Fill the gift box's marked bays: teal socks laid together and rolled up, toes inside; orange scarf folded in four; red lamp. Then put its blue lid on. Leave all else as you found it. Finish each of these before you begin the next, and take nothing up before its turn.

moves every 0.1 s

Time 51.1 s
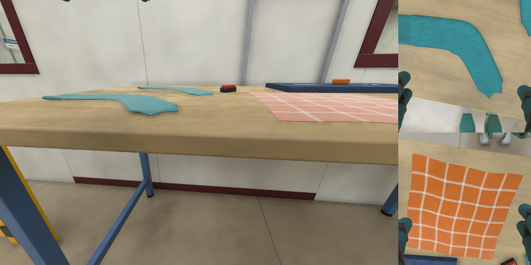C522 R576465313500600500400500491126t500425646i512574647m488574647e625427260 L456468338500600500599500510126t500575645i512426647m488426647e407424284 E495522

hold
R500498500 L500498500
R500493500e499492498 L500493500e499502503
R500487499e498484496 L500487499e498500505
R499482499501500500500e498478494 L500482499501500500500e499494504
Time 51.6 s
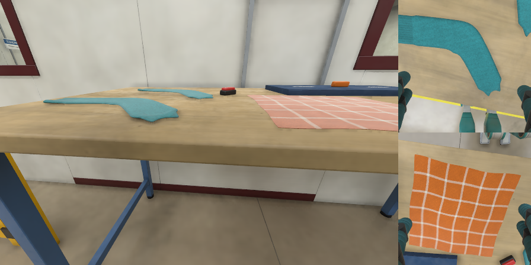C522 R576464313500600501400500491126t500425646i512574647m488574647e624426259 L456467337500600500599500510126t500575645i512426647m488426647e406426285 E495522

R500478499e497474494 L500477500e501490503
R500473500e495471494 L500472500e503487503
R500474500e495472494 L500474500e503485501
R500478499e496474494 L500478500e502484500
R500479499e497474494 L500479499e502483499
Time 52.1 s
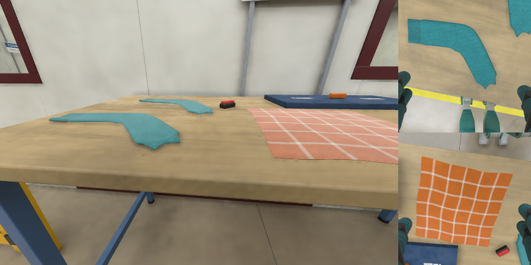C522 R576462311500600501400500491126t500425646i512574647m488574647e622424255 L457464336500600501599500510126t500575645i512426647m488426647e408431285 E495522

R500479500501500500500e496473493 L501478499501500500500e502482498
R500480500e496474493 L501479500e502482498
R500480499e496474494 L500480499e503482498
R500480500e496472493 L500480499e503481497
R500478500e495470492 L500478500e504479496
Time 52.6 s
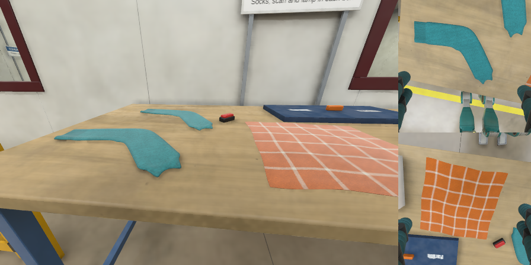C522 R576463309500600502400500491126t500425646i512574647m488574647e620420249 L457465334500600502599500510126t500575645i512426647m488426647e409432282 E495522

R500477499e494469491 L500478500e504478495
R500478499501500500500e493468490 L500478499e505478494
R500479499e492469490 L500479499e506479493
R500481500e492470491 L500481500501500500500e506480493
R500483500e490470492 L500483500e508481492
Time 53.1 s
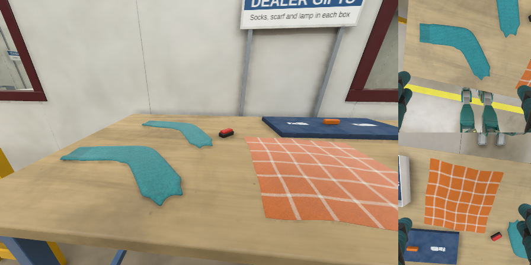C522 R577465307500600503400501491126t500425646i512574647m488574647e616418243 L457468332500600502599500510126t500575645i512426647m488426647e413435277 E495522

R500484501e488469492 L500484501500500500500e511482491
R500488502499500500500e485470493 L500490502499500500500e514484491
R500495503e487480497 L500497502498500500500e513491493
R500502504499500500500 L500505503e508501499
R500504503499500500500 L500507503499500500500
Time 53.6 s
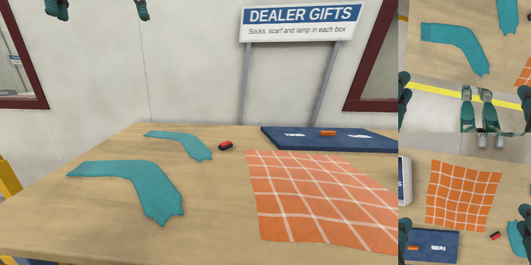C522 R577474308501600500400501491126t500425646i512574647m488574647e609418240 L457478332500600500599500510126t500575645i512426647m488426647e419443273 E495522

hold
hold
hold
L500497499 E501501
E514511
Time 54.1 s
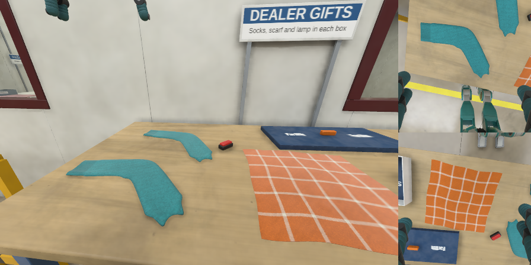C522 R577474308501600501400501491126t500425646i512574647m488574647e609418240 L457477332500600500599500510126t500575645i512426647m488426647e419443273 E495522

E541530
E568551
E582561
E572554
E545534
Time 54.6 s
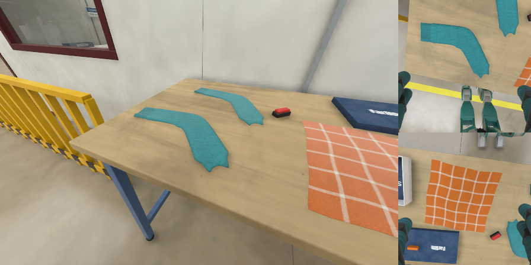C536 R598469280501600500403501523126t500425646i512574647m488574647e607413206 L492472342500600500598500478126t500575645i512426647m488426647e437437298 E514536

hold
hold
hold
hold
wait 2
B501501498
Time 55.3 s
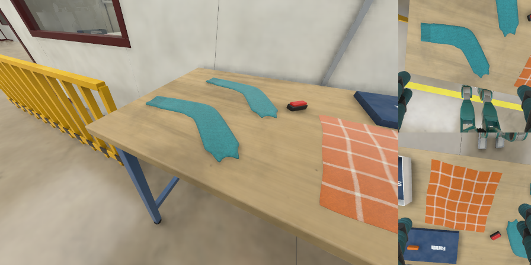C539 R601467273501600500405501530126t500425646i512574647m488574647e605411199 L501470343500600500596500471126t500575645i512426647m488426647e443436303 E518539

B508504489
B519509475
B530514460
B540518447
B547521438
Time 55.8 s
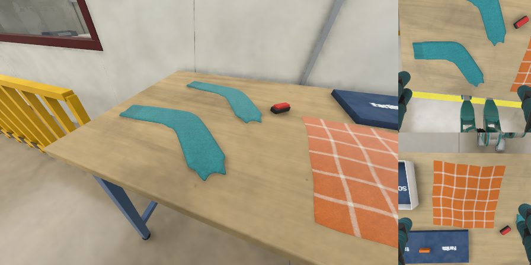C539 R601467273501600501405501530126t500425646i512574647m488574647e606412199 L501471343500600500596500471126t500575645i512426647m488426647e441436299 E518539

B551523432
B551522432
B549521435
B544519441
B536516451
